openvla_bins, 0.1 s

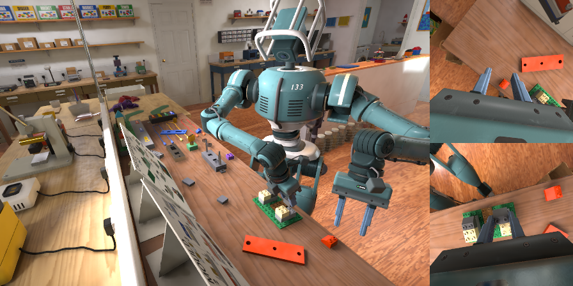R 245 186 730, 42 72 55, 42 38 -82, 30. L 332 202 540, -13 97 19, -82 -22 53, 43. Base. Camera 583, -6 -89 -45

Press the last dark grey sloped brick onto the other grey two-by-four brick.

130 130 128 128 128 128 0 128 128 128 128 128 128 101 128 128 128
